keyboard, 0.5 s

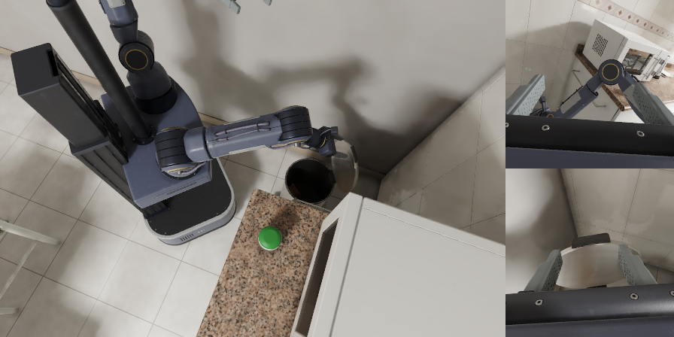R 378 1109 577, 83 55 5, 6 0 -100, 70. L 8 609 766, 63 7 -78, -74 -27 -62, 110. Camera 1782, 1 92 40, 100 -1 0

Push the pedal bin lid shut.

R> d27 f10 w1 x40
